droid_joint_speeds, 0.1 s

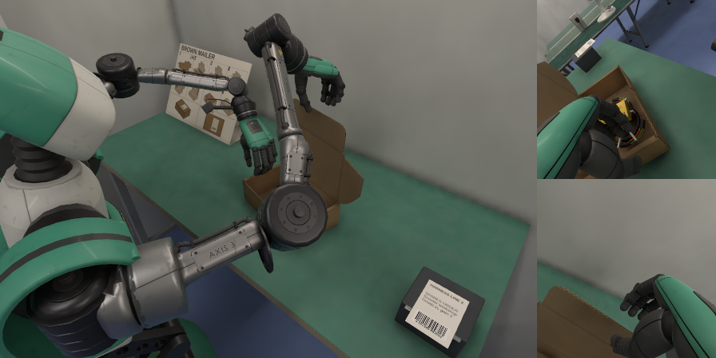R joints 100 12 -53 83 40 -101 49, 621 -9 323, 16 -1 -99, 99 1 16, 34, tips 15 23 124, 21 71 125, 4 71 125, -13 72 122, -27 74 109. L joints 116 48 -109 93 133 -63 -58, 505 118 110, -8 0 -100, 2 100 0, 34, tips 15 -23 124, 21 -71 125, 4 -71 125, -13 -72 122, -27 -74 109. Torso joints 187. Base. Camera 155 -539 668, 40 66 -63, 83 -55 -5

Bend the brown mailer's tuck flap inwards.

[0.09, -0.01, -0.05, -0.09, 0.08, 0.05, 0.03, 0.65, 0.000, 0.000, 0.000, 0.000, 0.000, 0.000, 0.000, 0.000, 0.000, 0.000, 0.000, 0.000, 0.000, 0.000, 0.000, 0.02, 0.00, 0.01, 0.01, 0.00, -0.01, 0.02, 0.65, 0.000, 0.000, 0.000, 0.000, 0.000, 0.000, 0.000, 0.000, 0.000, 0.000, 0.000, 0.000, 0.000, 0.000, 0.000, -0.010, 0.000, 0.000, 0.00]
